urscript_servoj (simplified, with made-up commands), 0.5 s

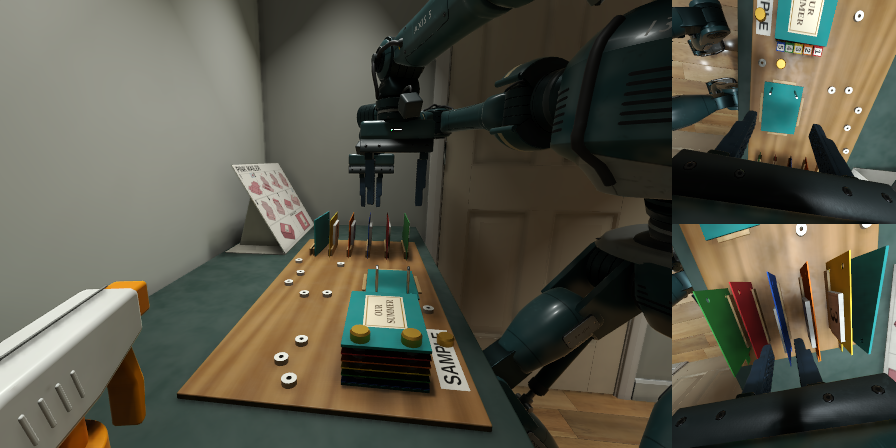R joints 91 85 -92 121 -90 89 -36, 354 -374 779, 0 1 -100, 95 -30 0, 27. L joints 102 -2 -96 85 102 -85 -27, 395 -97 824, 0 0 -100, 92 -39 0, 67. Torso joints 217. Base. Camera 578 390 887, -17 -96 -21, -98 17 0
right: servoj([1.5852, 1.4785, -1.6050, 2.1056, -1.5759, 1.5460, -0.6360])
right: rq_move(193)
left: servoj([1.7831, -0.0290, -1.6764, 1.4913, 1.7883, -1.4772, -0.4697])
left: rq_move(100)
set_torso([0.217])
set_base([0.000, 0.000, 0.0000])

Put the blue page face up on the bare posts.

right: servoj([1.5523, 1.4762, -1.6274, 2.1030, -1.6071, 1.4998, -0.6377])
left: servoj([1.8027, -0.0073, -1.6808, 1.5589, 1.7513, -1.4242, -0.4488])
set_torso([0.218])
set_base([0.000, 0.000, -0.0001])
